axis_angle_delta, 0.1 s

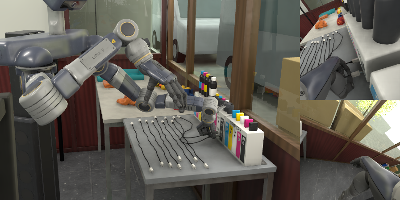R 521 -212 395, 0 0 -100, 100 0 0, 96, tips 15 -12 123, 21 106 124, 4 106 125, -13 107 122, -28 104 102. L 578 475 26, 29 9 -95, 61 -78 11, 0, tips 17 -38 106, 19 -53 108, 7 -46 63, -10 -43 56, -22 -42 51. Base. Camera 796 -1157 692, -31 91 -28, 95 32 0

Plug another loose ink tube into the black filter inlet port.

right position: -0.1 0.0 0.0
left position: 0.6 0.3 0.2; gripper: 0.0; thumb: 0.3 -1.5 -0.9; index: 0.3 1.4 -0.9; middle: 0.0 0.0 0.0; ring: 0.0 0.0 -0.1; little: 0.0 0.0 0.0
base: 0.0 0.0 0.0
